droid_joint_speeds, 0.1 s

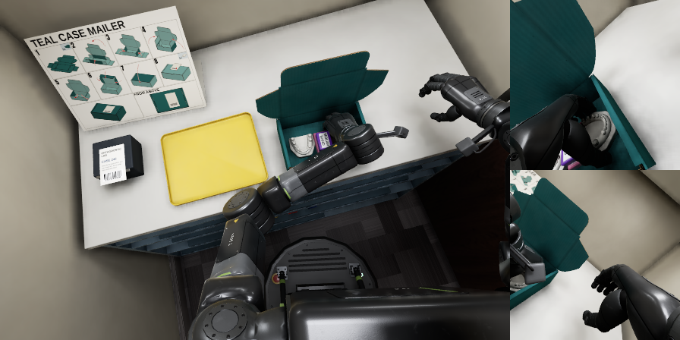R joints 13 27 2 124 39 -74 -2, 472 -235 1034, 35 14 -93, 86 34 37, 44, tips 15 17 124, 21 76 125, 4 77 126, -13 77 122, -28 79 110. L joints 42 2 -64 87 3 -91 70, 472 -50 878, 0 0 -100, -99 -14 0, 78, tips 15 1 124, 21 -93 125, 4 -93 125, -13 -92 122, -26 -87 110. Torso joints 378. Base. Camera 105 139 1704, 33 8 -94, -4 -99 -10

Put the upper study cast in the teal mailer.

[0.00, -0.02, -0.02, 0.01, -0.03, 0.00, 0.01, 0.54, 0.000, 0.000, 0.000, 0.000, 0.000, 0.000, 0.000, 0.000, 0.000, 0.000, 0.000, 0.000, 0.001, 0.012, 0.000, 0.09, -0.01, 0.07, 0.13, 0.06, -0.19, -0.07, 0.19, 0.000, 0.000, 0.000, 0.000, 0.000, 0.000, 0.000, 0.000, 0.000, 0.000, 0.000, 0.000, 0.000, 0.000, 0.000, 0.000, 0.000, 0.000, 0.00]
